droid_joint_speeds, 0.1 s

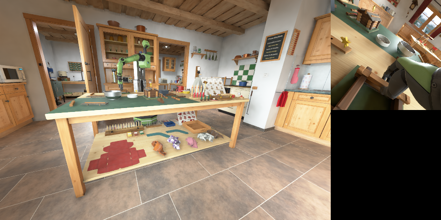R joints -50 67 61 6 96, 169 -682 824, 0 0 -100, 81 -59 0, 15, tips 15 31 124, 23 61 125, 6 61 124, -10 43 56. Torso joints 800. Base. Camera 1567 -1734 988, -50 82 -27, 85 53 2

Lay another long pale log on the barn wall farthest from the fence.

[0.03, -0.02, -0.01, 0.00, -0.02, 1.00, 0.000, 0.000, 0.000, 0.000, 0.000, 0.000, 0.000, 0.000, 0.000, 0.000, 0.000, 0.000, 0.000, 0.000, 0.000, 0.00]
